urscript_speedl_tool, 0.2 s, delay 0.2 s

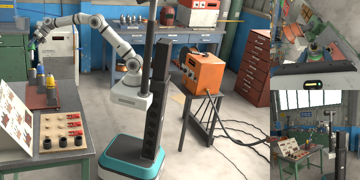R -707 702 1954, -53 70 -47, 18 64 75, 48. Base. Camera 999, 4 45 89, 100 -8 0

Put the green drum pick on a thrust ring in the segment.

speedl(in_tool([-0.005, 0.113, 0.110, -0.17, -0.01, 0.12]), a=5)
rq_move(178)
set_base([0.000, 0.000, 0.00])
